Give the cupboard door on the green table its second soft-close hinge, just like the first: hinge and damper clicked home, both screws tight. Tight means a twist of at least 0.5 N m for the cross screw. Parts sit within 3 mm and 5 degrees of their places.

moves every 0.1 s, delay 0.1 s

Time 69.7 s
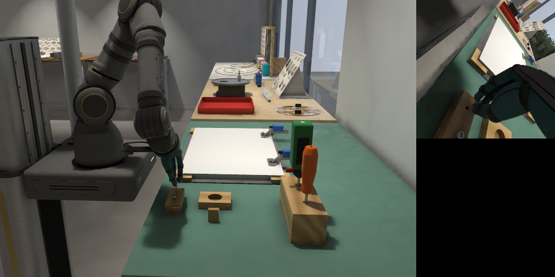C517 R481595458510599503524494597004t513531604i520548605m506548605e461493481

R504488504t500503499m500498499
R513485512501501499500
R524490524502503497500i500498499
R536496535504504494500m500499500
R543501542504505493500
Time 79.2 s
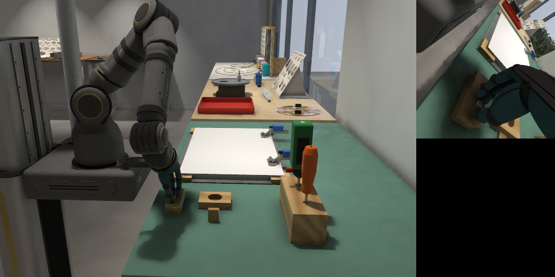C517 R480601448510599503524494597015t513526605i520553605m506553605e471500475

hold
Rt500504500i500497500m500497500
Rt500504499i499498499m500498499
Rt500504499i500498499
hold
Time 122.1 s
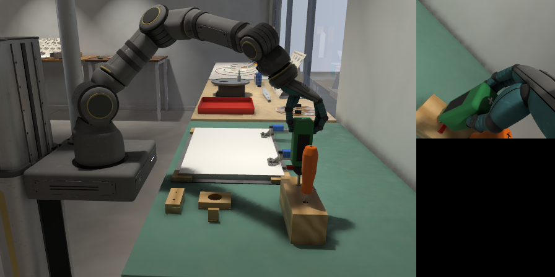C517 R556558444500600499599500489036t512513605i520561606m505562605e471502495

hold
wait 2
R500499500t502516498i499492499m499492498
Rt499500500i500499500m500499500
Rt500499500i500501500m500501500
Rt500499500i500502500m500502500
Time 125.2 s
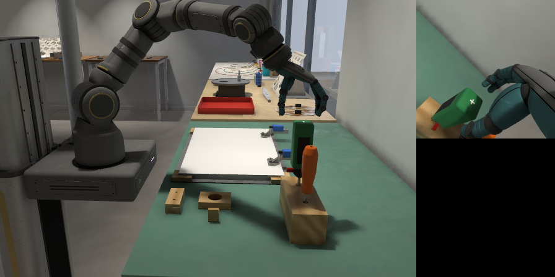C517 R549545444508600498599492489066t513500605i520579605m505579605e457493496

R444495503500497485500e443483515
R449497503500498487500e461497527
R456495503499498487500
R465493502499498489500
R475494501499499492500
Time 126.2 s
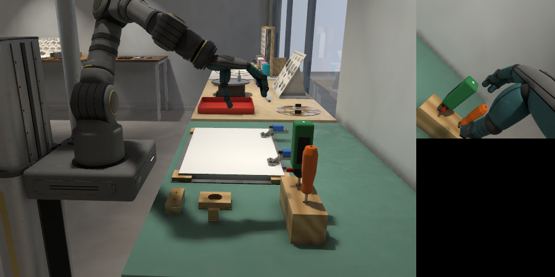C517 R523540446534594497594466494066t513500605i520579605m505579605e437491508

hold
hold
R501500499
hold
hold
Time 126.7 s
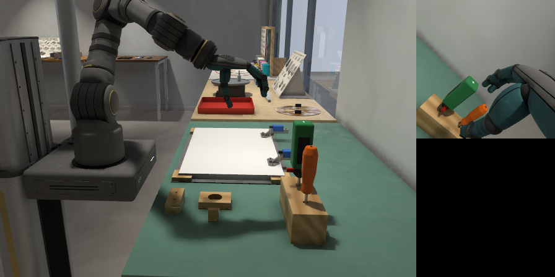C517 R523540446534594497594466494066t513500605i520579605m505579605e437491508

hold
hold
hold
hold
hold
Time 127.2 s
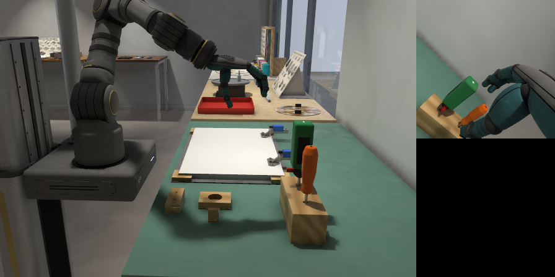C517 R523540446534594497594466494066t513500605i520579605m505579605e437491508

done
